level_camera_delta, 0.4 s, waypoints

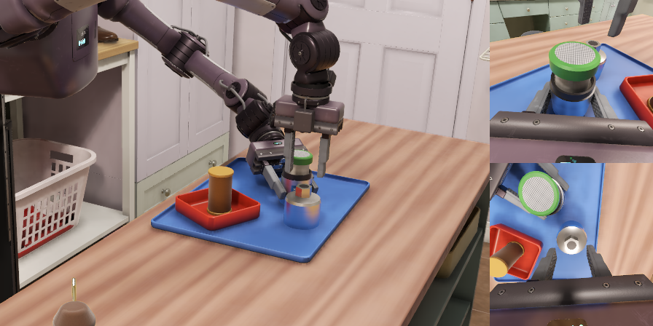R 130 480 1310, 0 100 0, 94 0 -33, 48. L 126 558 1397, 38 39 -84, -91 0 -42, 58. Base. Camera 591, 2 34 94, 100 -5 0

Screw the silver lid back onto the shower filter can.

R500538500500500500500 L500499500500500500490 B500500500
